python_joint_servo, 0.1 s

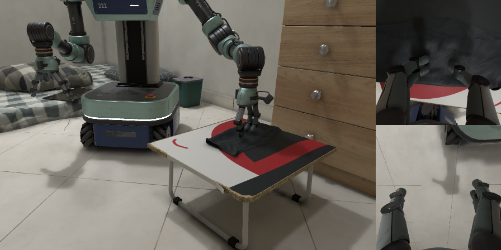R joints -13 0 128 0 -115 -90, 328 -238 297, 0 0 -100, 0 100 0, 126, tips 0 -75 146, 12 74 147, -12 74 147. L joints 14 37 70 34 -88 133, 462 518 230, -2 2 -100, 82 -58 -3, 36, tips 0 27 145, 12 -26 146, -12 -26 147. Torso joints 194. Camera 1352 424 559, -94 -10 -34, -11 99 0
right.servo_j([-0.221, 0.002, 2.235, 0.002, -2.008, -1.569])
right.gripper.move(0.126)
right.move_thumb(0.000, -0.075, 0.146)
right.move_index(0.012, 0.074, 0.147)
right.move_middle(-0.012, 0.074, 0.147)
left.servo_j([0.248, 0.645, 1.215, 0.599, -1.541, 2.314])
left.gripper.move(0.036)
left.move_thumb(0.000, 0.027, 0.145)
left.move_index(0.012, -0.026, 0.146)
left.move_middle(-0.012, -0.026, 0.147)
torso.move(0.194)

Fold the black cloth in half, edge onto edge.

right.servo_j([-0.221, 0.001, 2.234, 0.000, -2.009, -1.571])
left.servo_j([0.250, 0.631, 1.186, 0.584, -1.514, 2.304])
left.move_thumb(0.000, 0.027, 0.146)
